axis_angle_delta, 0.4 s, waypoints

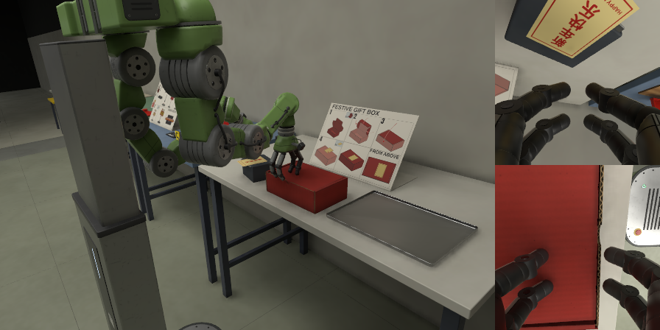R 522 6 98, -2 0 -100, -100 0 2, 54, tips 18 -36 147, 18 34 146, -18 35 146, -18 -35 147. L 560 264 171, 66 29 -69, -41 91 0, 14, tips 18 15 146, 18 -15 147, -18 -15 146, -18 15 147. Base. Camera -281 -884 598, 54 76 -36, 80 -60 -7

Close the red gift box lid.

right position: 0.2 -0.1 -0.5; rotation: -0.68 0.53 0.51 0.1; gripper: 5.4; thumb: 0.0 0.1 0.0; index: 0.0 0.0 0.0; middle: 0.0 0.0 0.0; ring: 0.0 -0.7 0.1
left position: 0.0 0.1 -0.1; gripper: 1.4; thumb: 0.0 0.0 0.0; index: 0.0 0.1 0.0; middle: 0.0 0.1 0.0; ring: 0.0 0.0 0.0
base: 0.0 0.0 0.0
